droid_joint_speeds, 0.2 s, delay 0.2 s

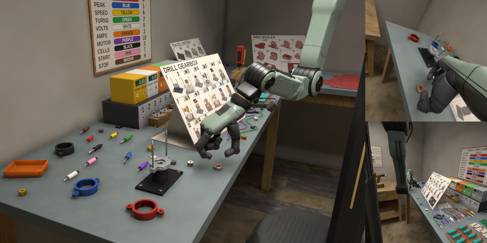R joints -79 14 93 -19 -75 30, 243 568 34, 0 0 -100, 67 74 0, 22, tips 22 28 129, 23 85 130, 8 53 90, -13 49 80. Torso joints 688. Base. Camera -103 1333 443, 49 -80 -34, -85 -53 1

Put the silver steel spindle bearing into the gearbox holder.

[0.00, -0.02, -0.14, -0.02, 0.15, 0.05, 0.81, 0.000, 0.000, 0.000, 0.000, 0.000, 0.000, 0.000, 0.000, 0.000, 0.000, 0.000, 0.000, 0.000, 0.000, 0.000, 0.00]
